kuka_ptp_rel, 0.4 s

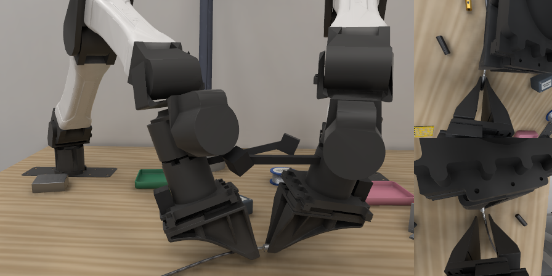R joints 37 45 71 50 77 117, 437 81 871, 6 33 -94, 98 18 12, 24. L joints 15 34 86 65 74 117, 436 110 877, -14 -24 -96, -96 -19 19, 9. Camera 920 43 1119, -98 -4 -21, -4 100 0

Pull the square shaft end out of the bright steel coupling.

R: PTP_REL {A1 -0.02, A2 0.18, A3 0.00, A4 0.00, A5 0.00, A6 0.00}
L: GRIP(4.4)
